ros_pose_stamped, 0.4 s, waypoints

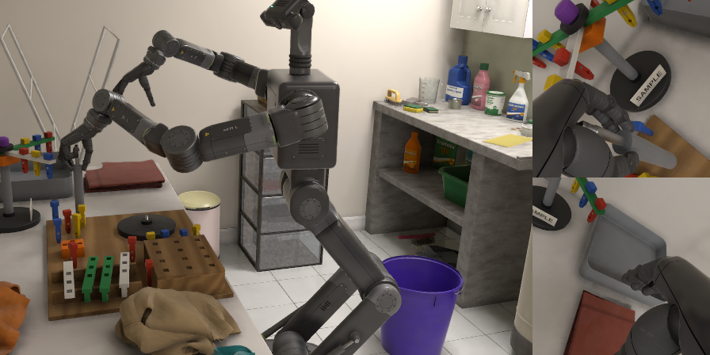R 499 -316 1125, 0 0 -100, 100 0 0, 96, tips 15 -12 123, 21 106 124, 4 106 125, -13 107 122, -28 104 102. L 645 -31 990, 0 0 -100, -99 14 0, 19, tips 15 -30 124, 24 -63 126, 7 -64 125, -10 -40 61, -21 -40 55. Base. Camera 324 1787 1542, -12 -94 -30, -99 12 4
right_pose: {position: {x: 0.4987, y: -0.3155, z: 1.1250}, orientation: {x: -0.707, y: -0.707, z: 0.000, w: 0.002}}
right_gripper: {position: 0.0960}
right_thumb: {thumb_x: 0.0150, thumb_y: -0.0120, thumb_z: 0.1231}
right_index: {index_x: 0.0211, index_y: 0.1056, index_z: 0.1242}
right_middle: {middle_x: 0.0040, middle_y: 0.1063, middle_z: 0.1253}
right_ring: {ring_x: -0.0125, ring_y: 0.1067, ring_z: 0.1216}
right_little: {little_x: -0.0281, little_y: 0.1044, little_z: 0.1022}
left_pose: {position: {x: 0.6447, y: -0.0311, z: 0.9902}, orientation: {x: 0.657, y: -0.754, z: -0.001, w: 0.001}}
left_gripper: {position: 0.0187}
left_thumb: {thumb_x: 0.0150, thumb_y: -0.0297, thumb_z: 0.1243}
left_index: {index_x: 0.0238, index_y: -0.0629, index_z: 0.1256}
left_middle: {middle_x: 0.0065, middle_y: -0.0640, middle_z: 0.1253}
left_ring: {ring_x: -0.0098, ring_y: -0.0400, ring_z: 0.0612}
left_little: {little_x: -0.0207, little_y: -0.0396, little_z: 0.0553}
base: {forward: 0.0000, left: 0.0000, turn_left: 0.000}

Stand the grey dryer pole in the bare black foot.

right_pose: {position: {x: 0.4983, y: -0.3157, z: 1.1252}, orientation: {x: -0.707, y: -0.707, z: 0.000, w: 0.001}}
right_thumb: {thumb_x: 0.0149, thumb_y: -0.0120, thumb_z: 0.1231}
left_pose: {position: {x: 0.5837, y: -0.0126, z: 1.0228}, orientation: {x: 0.792, y: -0.610, z: -0.002, w: -0.001}}
left_gripper: {position: 0.0035}
left_thumb: {thumb_x: 0.0170, thumb_y: -0.0512, thumb_z: 0.1172}
left_index: {index_x: 0.0218, index_y: -0.0514, index_z: 0.1216}
left_middle: {middle_x: 0.0055, middle_y: -0.0546, middle_z: 0.1214}
left_ring: {ring_x: -0.0098, ring_y: -0.0405, ring_z: 0.0577}
left_little: {little_x: -0.0211, little_y: -0.0407, little_z: 0.0519}
